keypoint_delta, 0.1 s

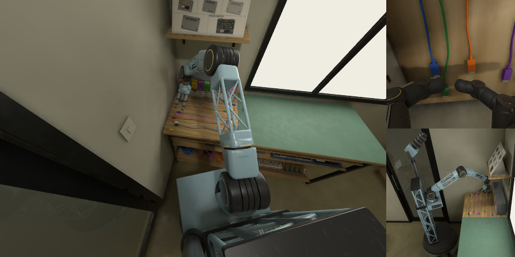R -81 804 887, -13 99 1, -31 -3 -95, 13, tips 0 -20 158, 30 125 157, 0 17 160, -30 125 157. Base. Camera 1625, 0 82 58, 100 0 0

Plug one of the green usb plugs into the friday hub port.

R489520511498500500502500498t500500500i500500500m500500500r500499500 B500500500
